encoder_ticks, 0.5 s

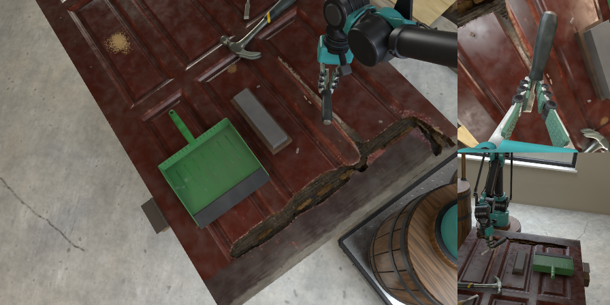R joints 90 17 127 12 96 40, 263 -564 878, 21 10 -97, 76 -64 10, 13. Camera 630 -207 1793, -4 -37 -93, -81 55 -19
3074,2245,3492,2187,3138,2504,13

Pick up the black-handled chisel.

3084,2261,3514,2299,3143,2725,0
